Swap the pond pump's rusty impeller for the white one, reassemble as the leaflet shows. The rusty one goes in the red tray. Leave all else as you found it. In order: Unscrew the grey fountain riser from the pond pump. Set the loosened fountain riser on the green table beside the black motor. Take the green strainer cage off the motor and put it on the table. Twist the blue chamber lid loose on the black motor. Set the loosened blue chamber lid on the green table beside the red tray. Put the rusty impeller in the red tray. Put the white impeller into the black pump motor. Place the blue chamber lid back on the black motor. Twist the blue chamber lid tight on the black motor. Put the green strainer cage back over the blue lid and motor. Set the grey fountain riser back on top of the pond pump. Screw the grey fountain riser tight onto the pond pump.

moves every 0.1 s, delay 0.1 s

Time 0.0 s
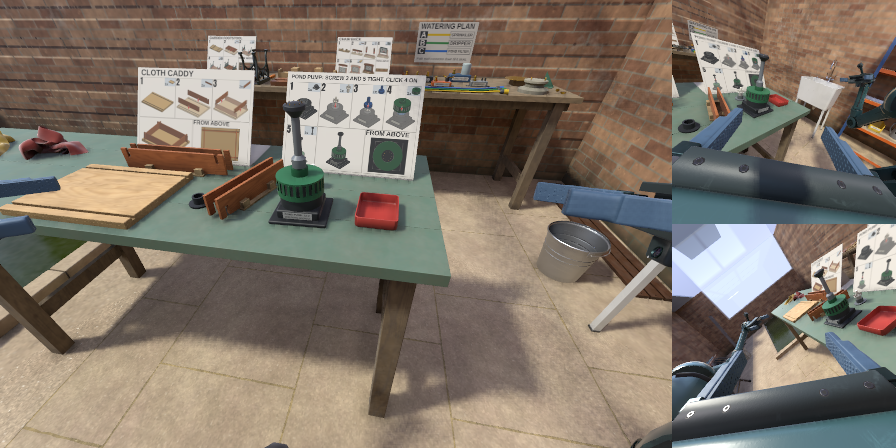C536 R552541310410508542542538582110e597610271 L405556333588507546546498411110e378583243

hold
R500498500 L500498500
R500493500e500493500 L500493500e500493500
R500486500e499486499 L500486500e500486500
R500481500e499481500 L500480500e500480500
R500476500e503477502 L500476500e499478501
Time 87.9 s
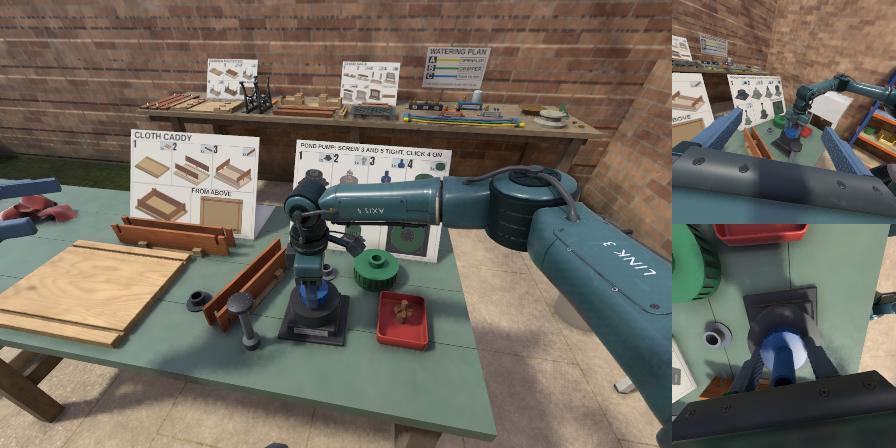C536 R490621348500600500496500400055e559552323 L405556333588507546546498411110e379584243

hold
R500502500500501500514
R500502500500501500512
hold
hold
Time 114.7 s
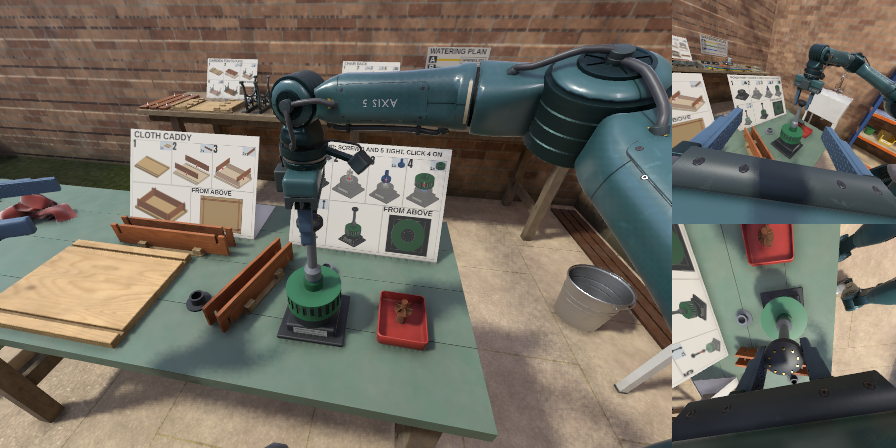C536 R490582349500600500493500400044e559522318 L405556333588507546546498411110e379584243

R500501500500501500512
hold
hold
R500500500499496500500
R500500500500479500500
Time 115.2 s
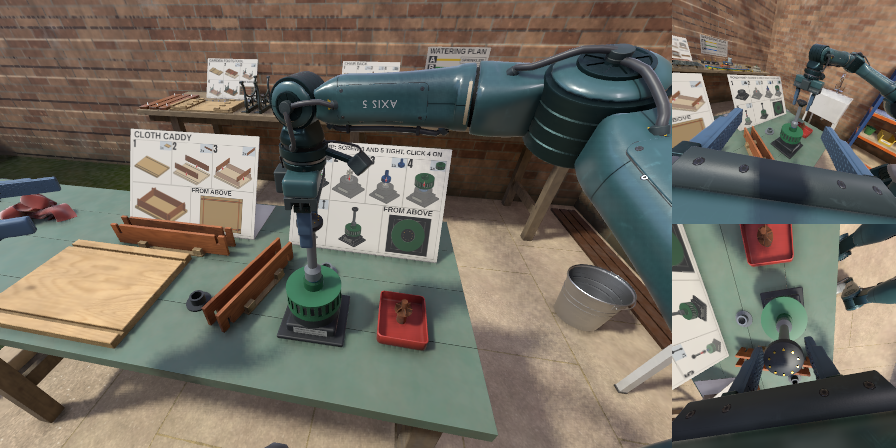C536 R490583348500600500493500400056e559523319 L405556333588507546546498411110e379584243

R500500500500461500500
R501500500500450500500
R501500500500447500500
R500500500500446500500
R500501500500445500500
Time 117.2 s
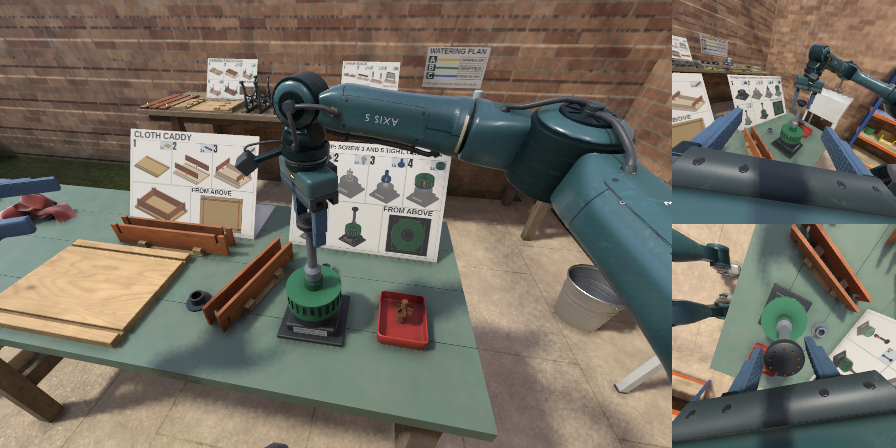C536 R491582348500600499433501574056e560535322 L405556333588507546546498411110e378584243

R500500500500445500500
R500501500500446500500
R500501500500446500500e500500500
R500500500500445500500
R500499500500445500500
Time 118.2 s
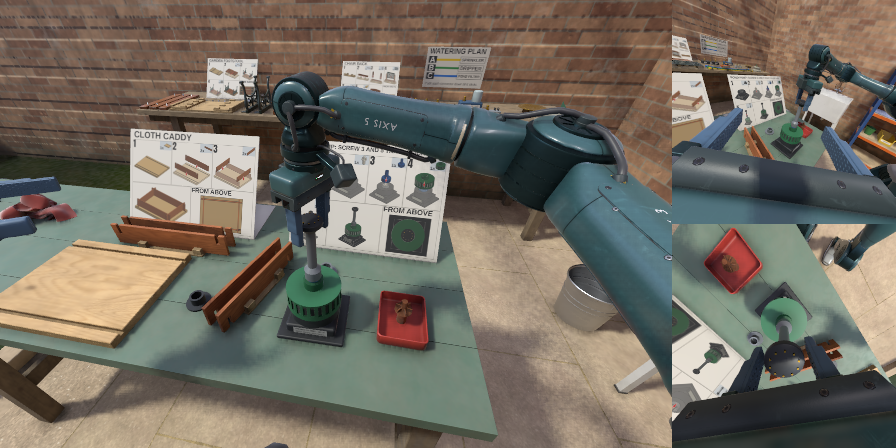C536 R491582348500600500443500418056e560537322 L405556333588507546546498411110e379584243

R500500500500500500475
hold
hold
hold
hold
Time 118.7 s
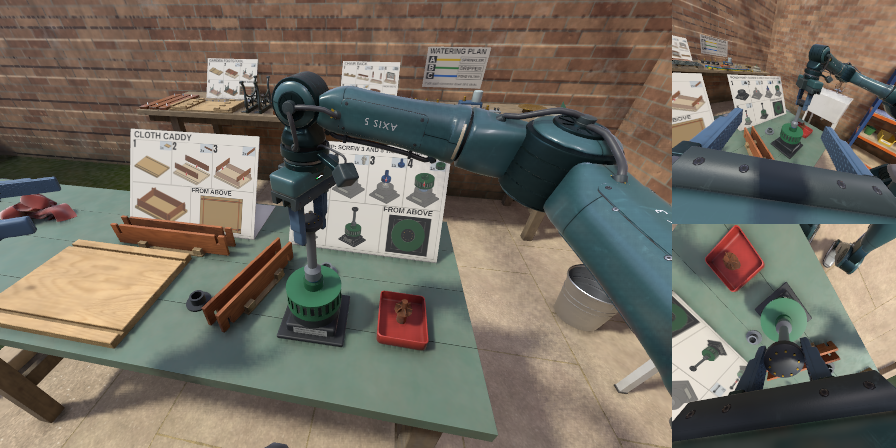C536 R491582348500600499444500417044e560537322 L405556333588507546546498411110e379584243

hold
R500500500500520500500
R500500500500541500500
R500500500500551500500
R500500500500553500500
R500500500500555500500
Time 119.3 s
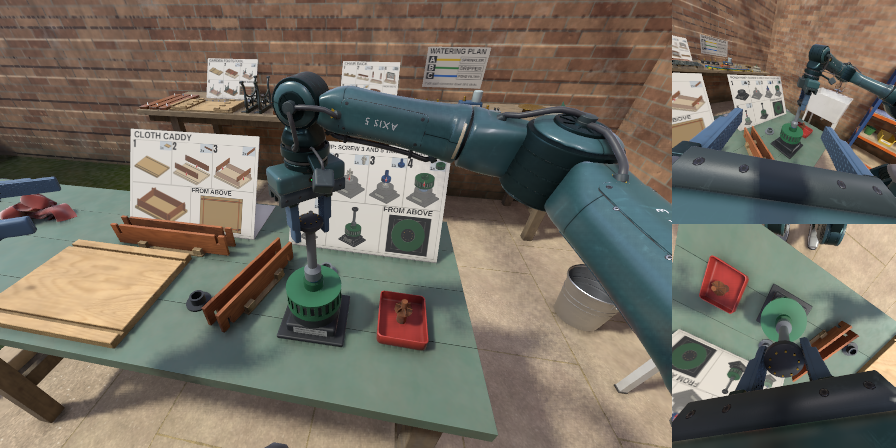C536 R491583348500600500407500464044e560537322 L405556333588507546546498411110e379584243

R501500500500555500500e501493499
R501500500500555500500
R501500500500555499500
R501500500499555499500
R501500500499555500500
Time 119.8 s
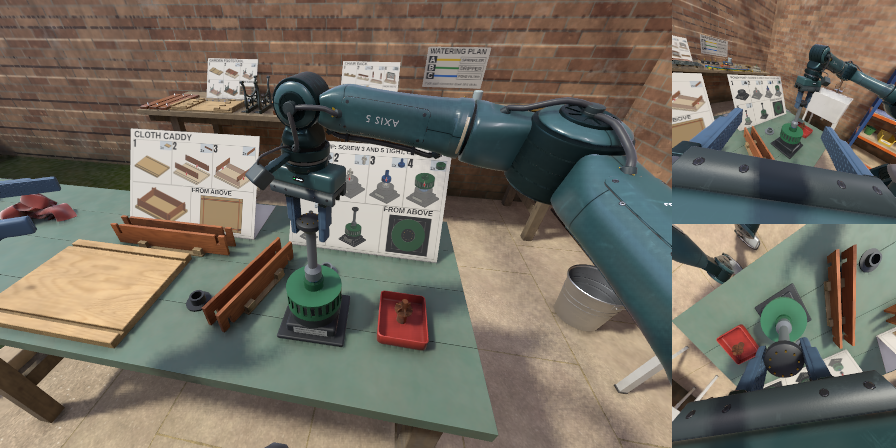C536 R491583348500600500422500562044e560534321 L405556333588507546546498411110e379584243

R501500500500555499500
R501500500499555499500
R501500500499555500500
R501500499499555500500
R501500499499555500500
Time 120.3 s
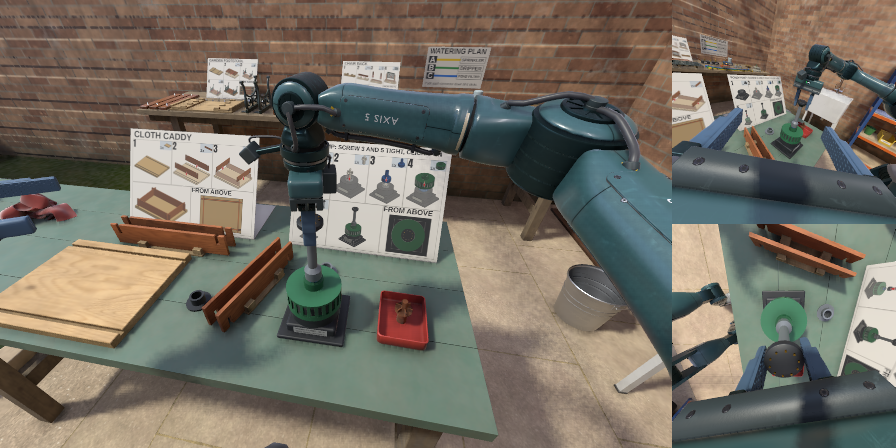C536 R491583348500600500504500600044e560533321 L405556333588507546546498411110e379584243

R501500499499555500500e500492498
R501500499499555500500
R501500499499555500500
R501500499499555500500
R500500499499555500500
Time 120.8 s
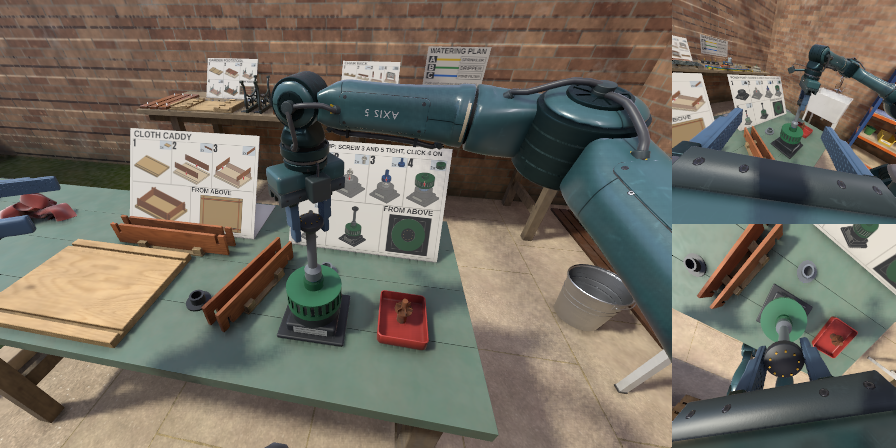C536 R491583349501600500593500537044e560529320 L405556333588507546546498411110e379583243

R500500499500555501500
R500500499500555501500
R500500499500555501500
R500500499500555501500
R499499499500554501500e499491498
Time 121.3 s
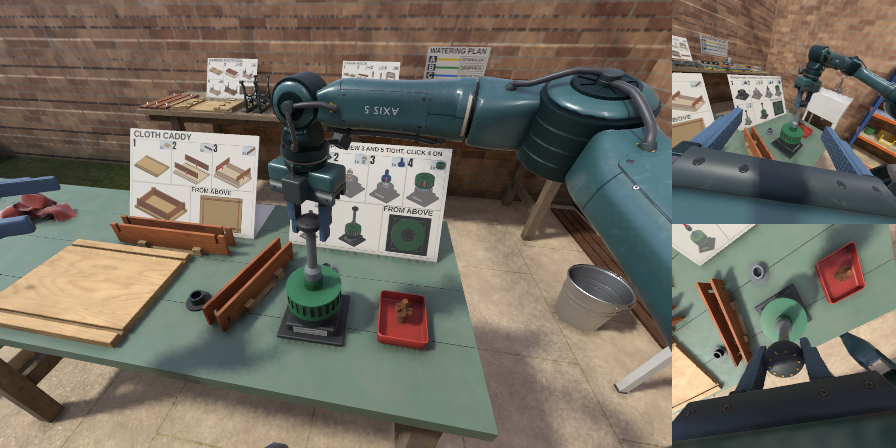C536 R491583348501600500578499438044e560526320 L405556333588507546546498411110e379583243

R499499499500554501500
R499499499500552501500
R500499500500546500500
R500499500500528500500
hold
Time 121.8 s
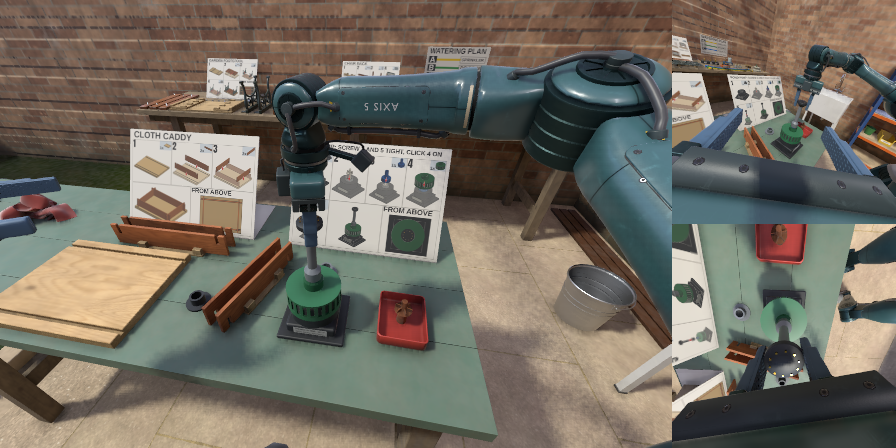C536 R491583348500600499498499400044e559523319 L405556333588507546547498411110e379584243

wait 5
R499498500
hold
hold
R500498500501500500514
R500498500501500500512
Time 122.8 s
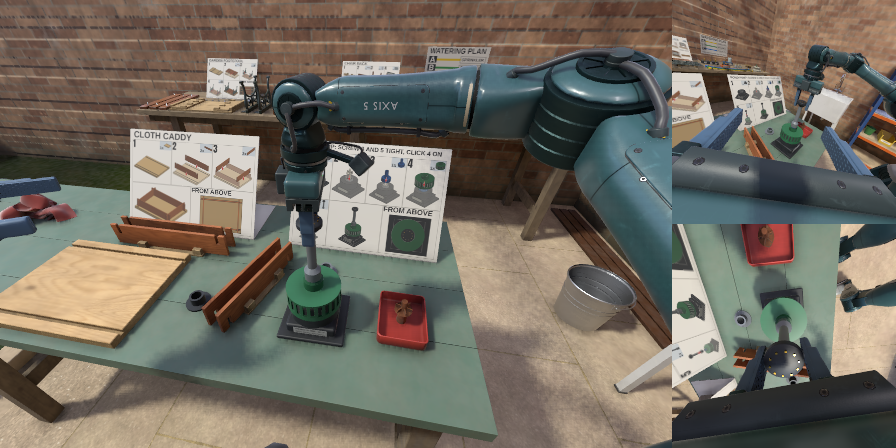C536 R491583348500600500494500400047e559523319 L405556333588507546546498411110e378584243

R500499500500500500500
hold
R500501500500497500500
R500500499500480500500
R500500499500462500500
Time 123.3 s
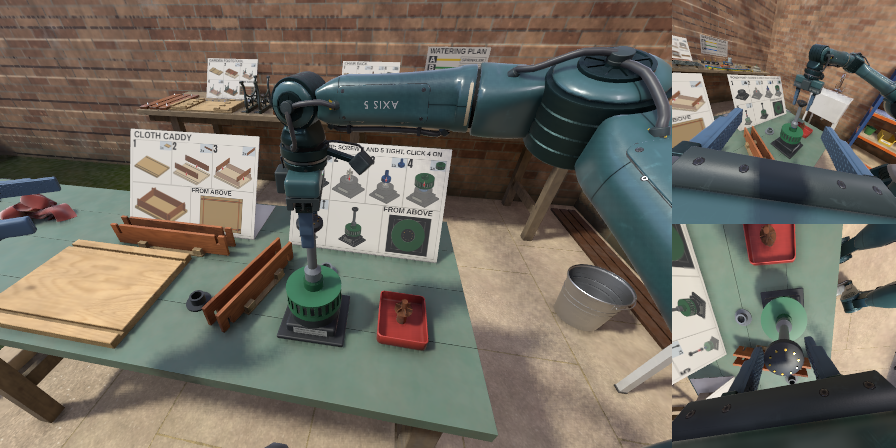C536 R491582348500600500507500400056e559523319 L405556333588507546546498411110e379584243

R501501500500451500500
R500500500500447500500
R500500500500445500500
R500500500500445500500
R500500500501445500500
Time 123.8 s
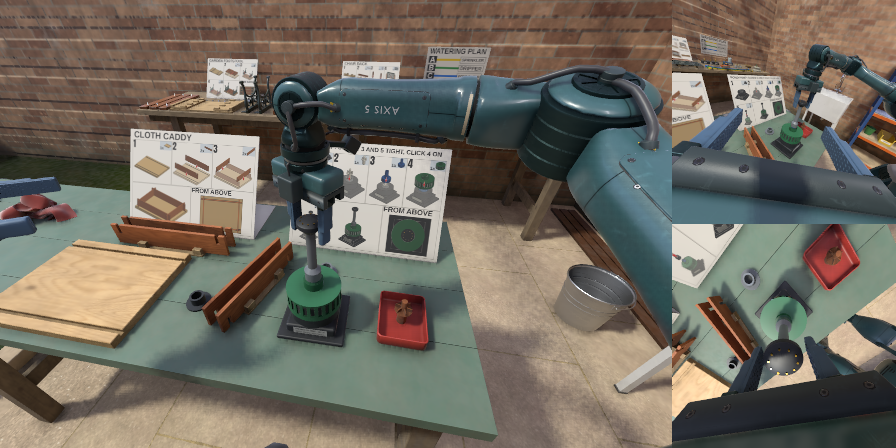C536 R491582348500600499588499452056e560527320 L405556333588507546546498411110e379584243

R500501500501445500500
R500500500500445500500
R500500500500446500500
R500500500500445500500e501502500
R501500500500445500500
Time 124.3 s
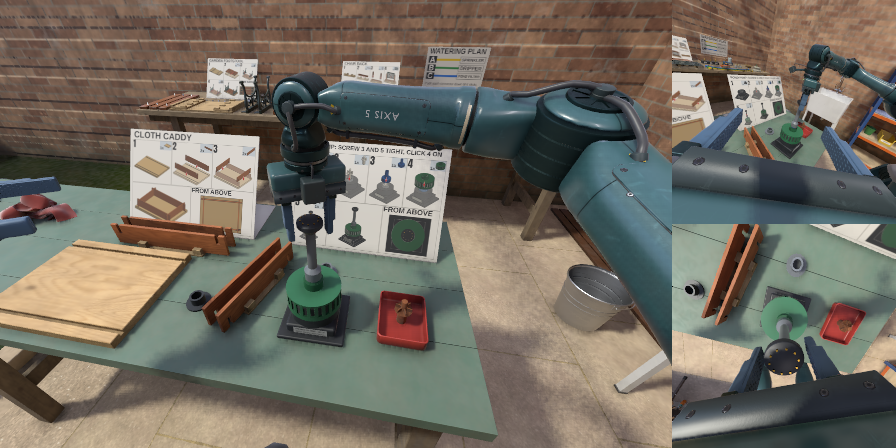C536 R491583348500600499586500552056e560530321 L405556333588507546546498411110e379584243

R500500500500445500500
R500500500500445500500
R500500500500445500500
R500501500500445500500
R500500500500446500500
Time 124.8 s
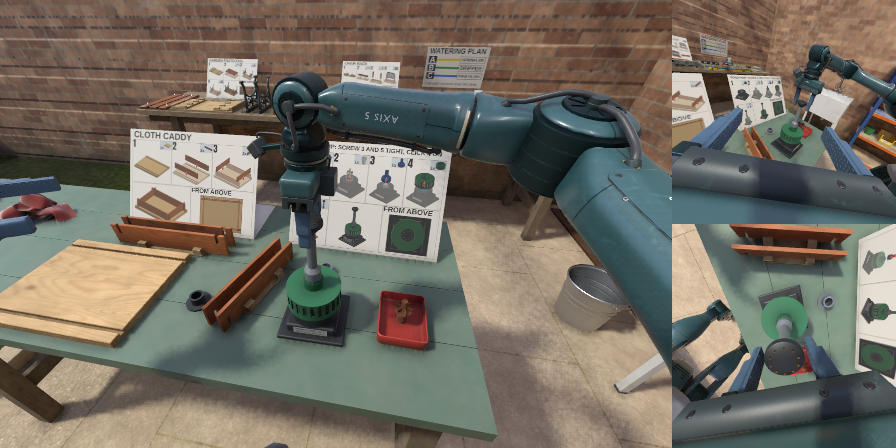C536 R491583348501600499498501600056e560533321 L405556333588507546546498411110e378584243

R500500500500446501500
R500500500500445501500
R500500500500445500500
R500500500500445500500
R500500500500445500500
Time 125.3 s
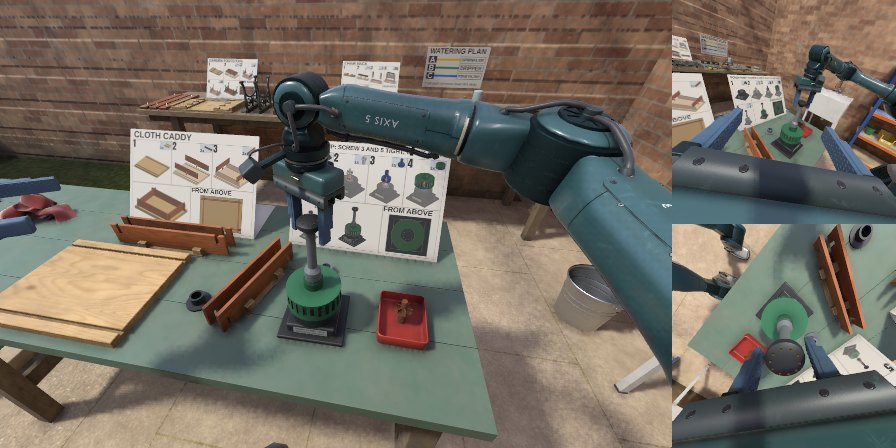C536 R491582348500600499413500549056e560536322 L405556333588507546546498411110e379584243

R500500500501445500500
R500500500500445500500
R500500500500445500500e500500500
R500500500500446500500
R500500500500448500500
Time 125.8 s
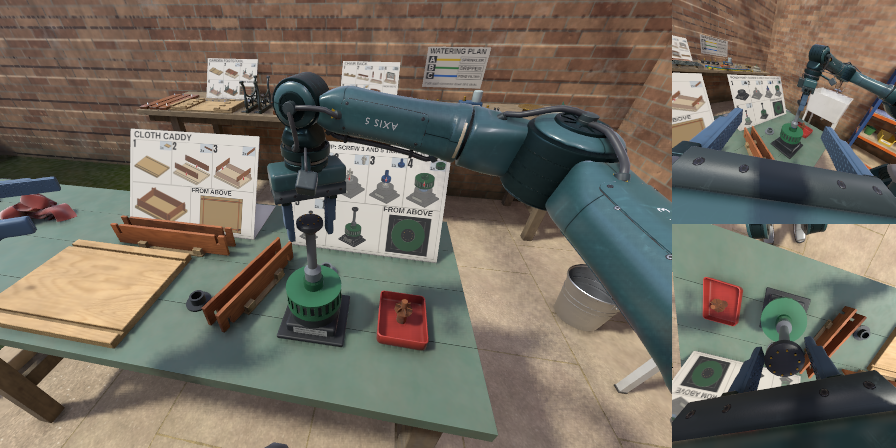C536 R491583348500600500414500449056e560537322 L405556333588507546546498411110e379584243

R500500500500454500500
R500500500500472500500
hold
hold
R500501500500500500475
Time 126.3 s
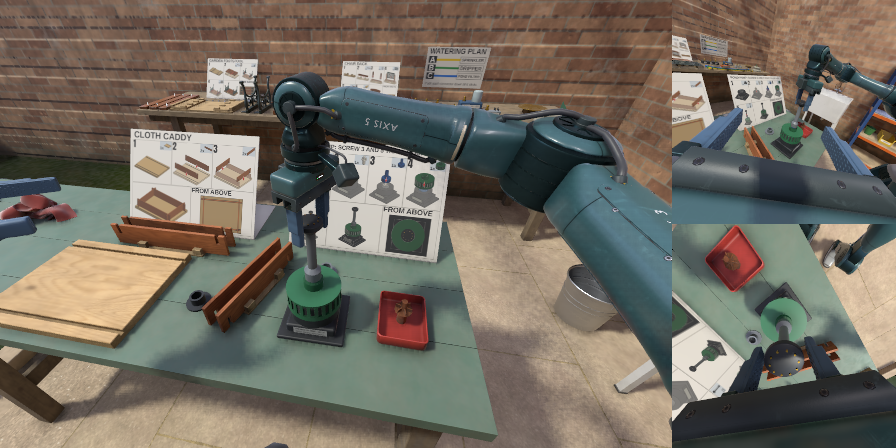C536 R491583348500600499444500417056e560538322 L405556333588507546546498411110e379584243

hold
R500500500
hold
hold
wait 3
R500500500500520500500
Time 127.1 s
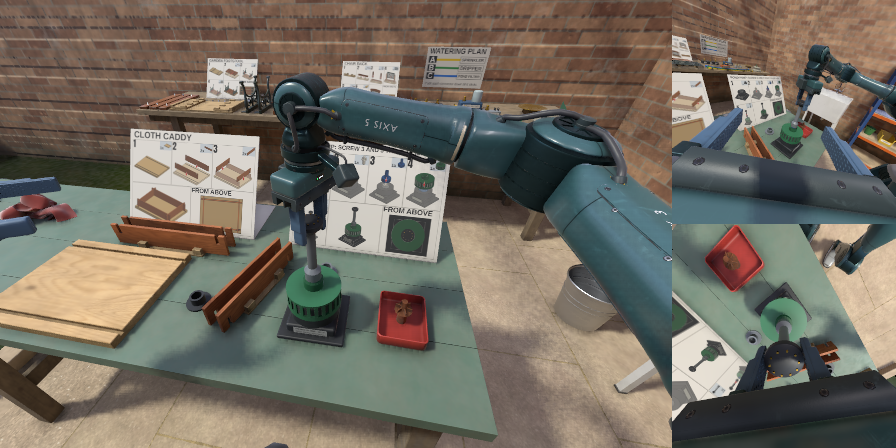C536 R491583348500600499444499417044e560538322 L405556333588507546546498411110e379584243

R500500500500541500500
R500500500500551500500
R500500500500553500500
R500500500500555499500
R500500500500555499500e499494499
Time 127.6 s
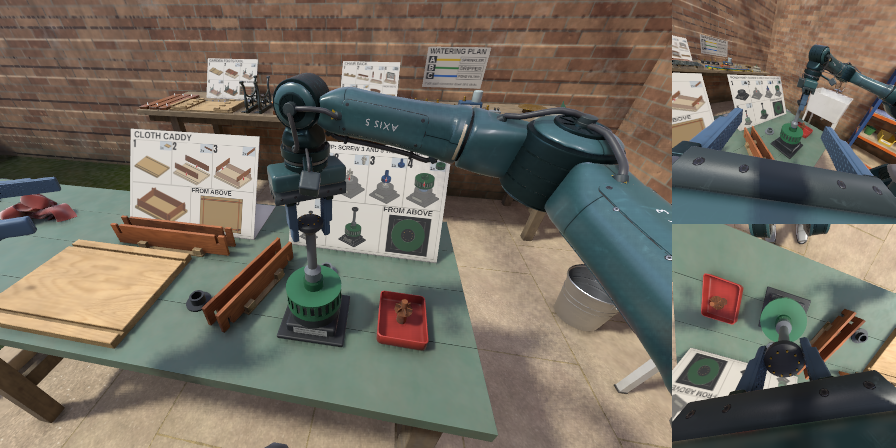C536 R491583348500600499401500484044e560537322 L405556333588507546546498411110e379584243

R501499500500555500500
R501499500500555500500
R501499500499555499500
R501499500499555499500
R501499500499555499500
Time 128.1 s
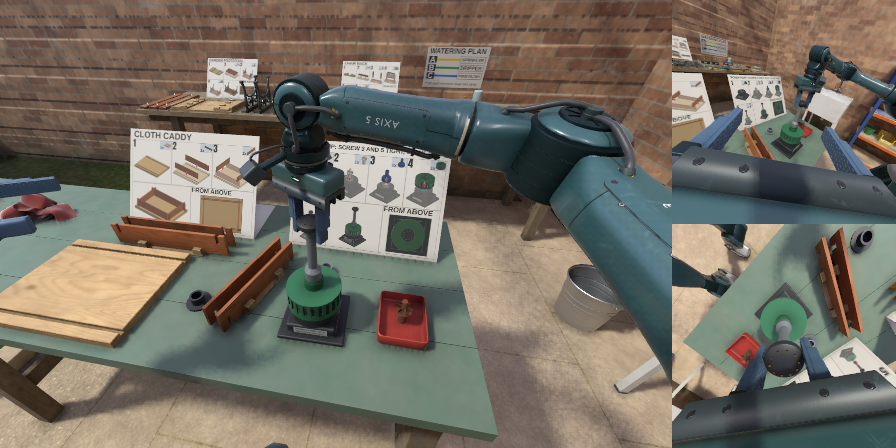C536 R491583348500600500437500577044e561535322 L405556333588507546546498411110e379584243

R501499500499555500500
R501499499499555500500e499492499
R501499499499555500500
R501499499499555500500
R501499499499555500500
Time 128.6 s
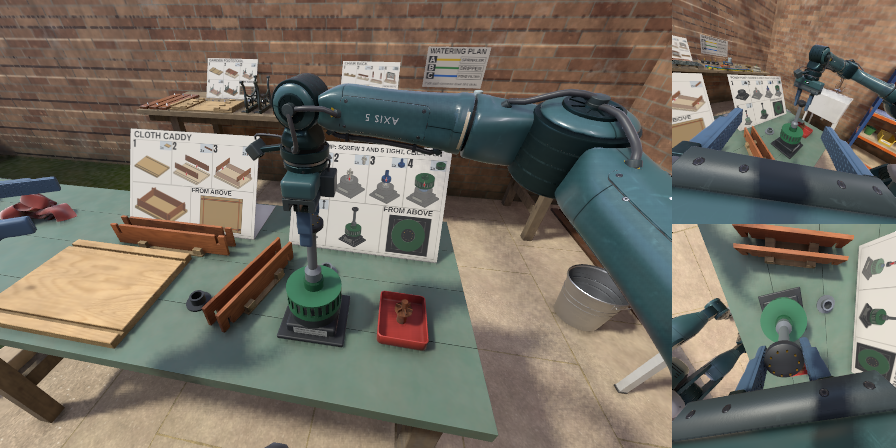C536 R491583348500600501535499594044e560532321 L405556333588507546547498412110e379584243

R501499499499555500500
R501499499499555500500
R501499498499555501500
R501499498499555501500
R500499498499555501500e500492498
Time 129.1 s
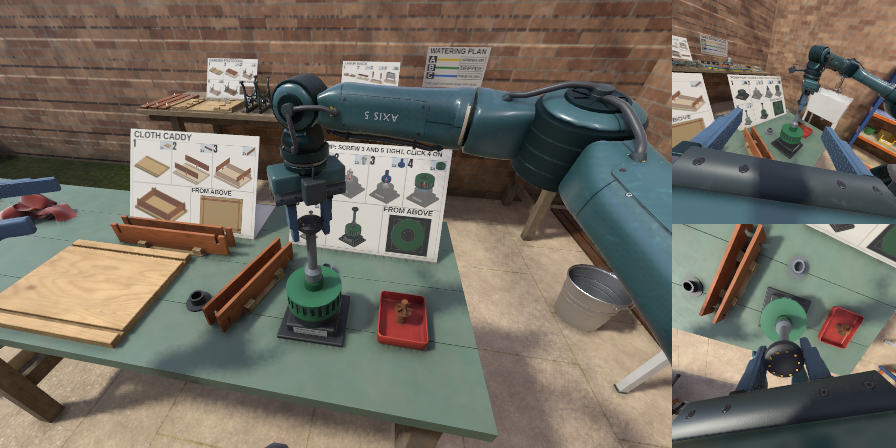C536 R491583348501600500599499517044e560530320 L405556333588507546546498411110e379584243

R500499498499555501500
R500499499500555501500
R499499499500554501500
R499499499500555501500
R499499499500554501500
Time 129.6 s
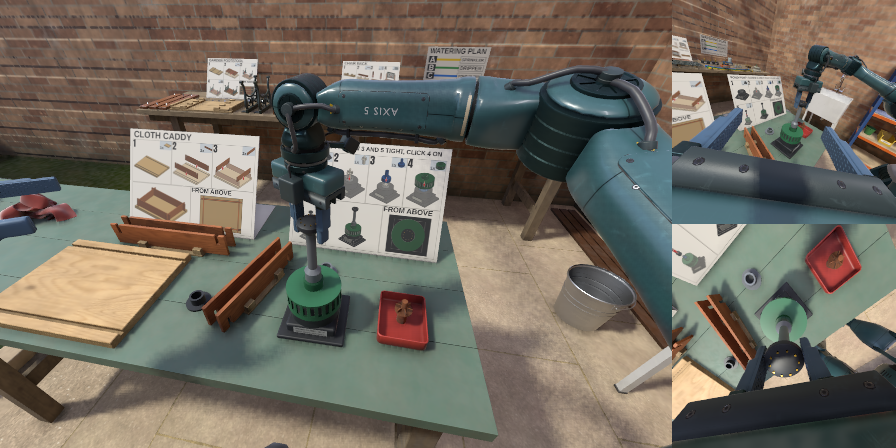C536 R491583348501600499564499423044e559526319 L405556333588507546546498411110e378584243

R499499499500552501500
R499499499500546500500
R499499500501528500500
hold
hold
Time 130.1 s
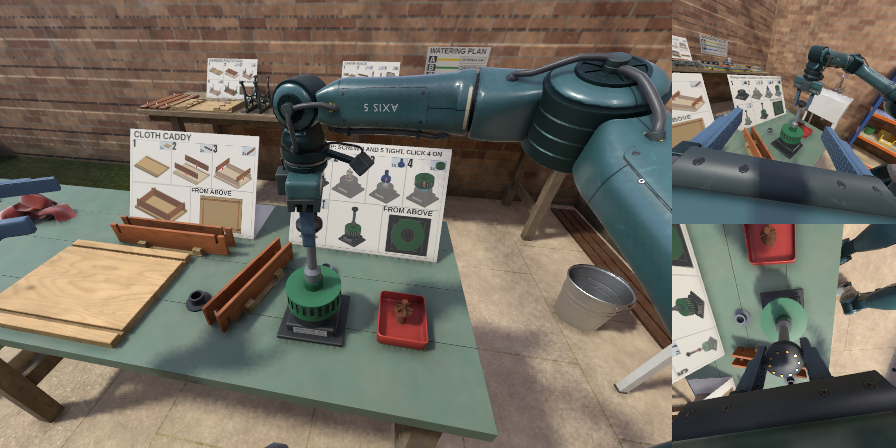C536 R491583348500600499494499400044e559524319 L405556333588507546546498411110e378584243

hold
R499498500501500500514
R499498500501500500512
R500499500
hold
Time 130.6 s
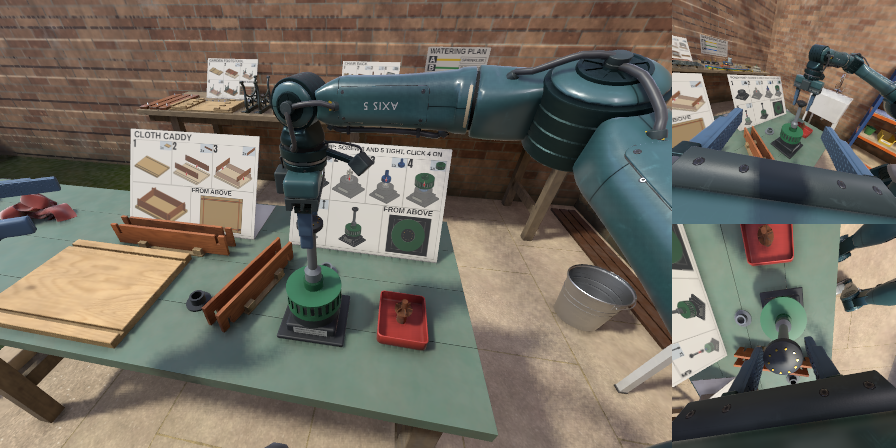C536 R491583348500600500494500400056e559524319 L405556333588507546546498411110e379584243

R501501501500489500500
R500500500500469500500
R500500500500455500500
R501500500500448500500
R500501500500446500500
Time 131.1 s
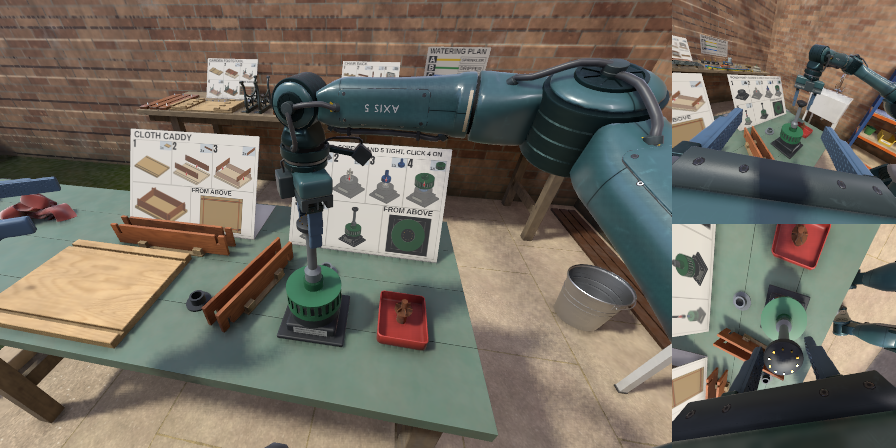C536 R491583348500600500553500415056e560526320 L405556333588507546546498411110e379584243

R500501500500446500500e500503501
R500500500500445500500
R500500500500445500500
R500500500500445500500
R500500500501445500500
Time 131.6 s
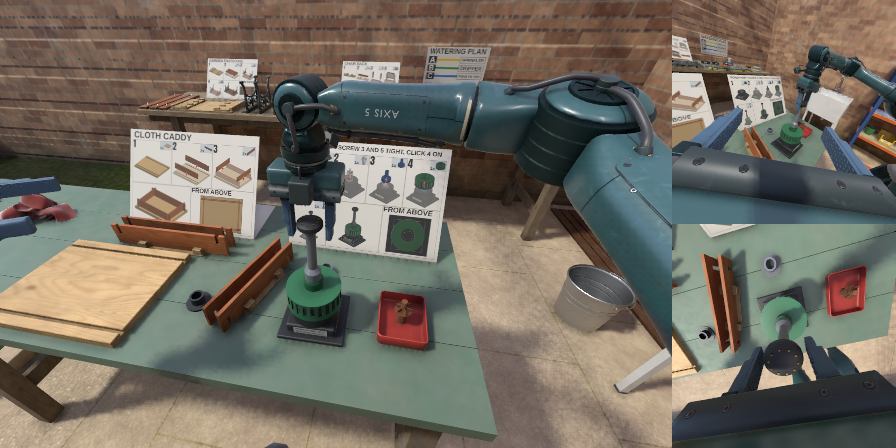C536 R491583348500600499600500502056e560529320 L405556333588507546547498411110e378584243

R500500500501445500500
R500500499500445500500
R500500500500445500500
R500500500500445500500
R500500500500445500500
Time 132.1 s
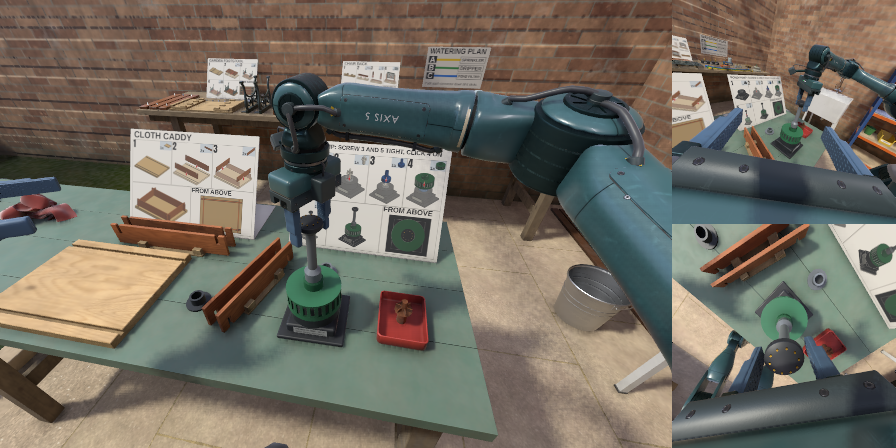C536 R491583348500600500548500588056e560532321 L405556333588507546546498411110e379584243

R500500500500445500500
R500500500500445500500
R500501500500445500500
R500500500500445500500
R500500500500445500500
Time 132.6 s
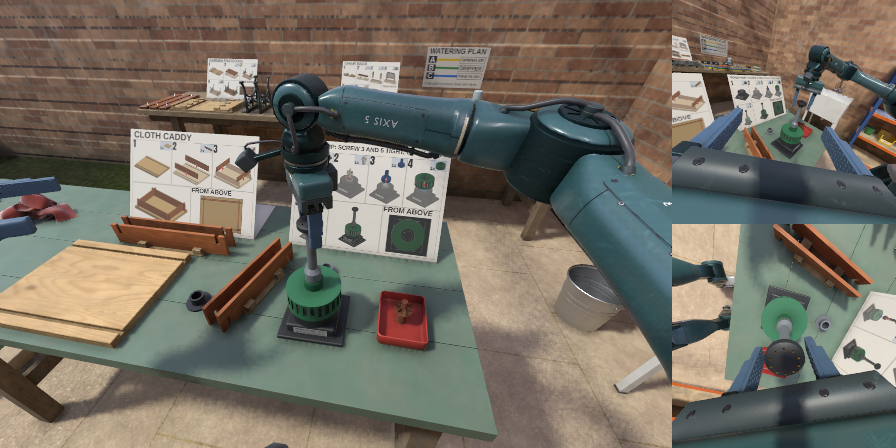C536 R491583348500600500448500585056e560535322 L405556333588507546546498411110e379584243

R500500500500445500500
R500500500500445500500
R500500500500446500500
R500500500500445500500e500501500
R500500500500445500500
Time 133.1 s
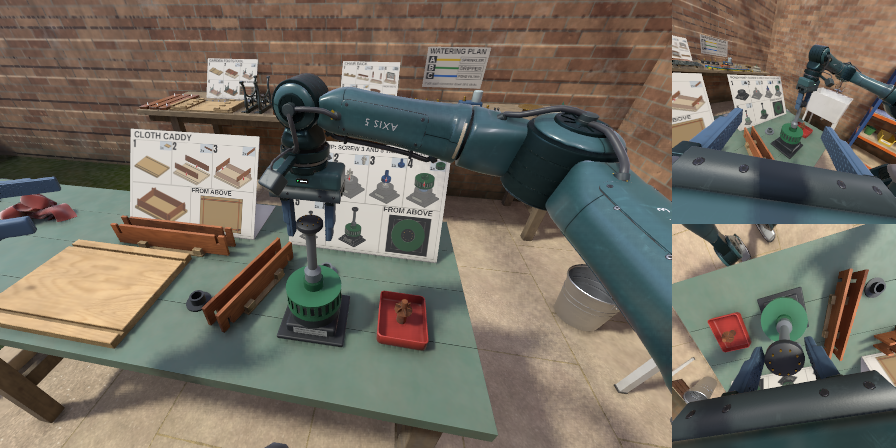C536 R491583348500600500400500498056e560537322 L405556333588507546546498411110e379584243

R500500500500445500500
R500500500500447500500
R500500500500449500500
R500500500500462500500
R500500500500482500500
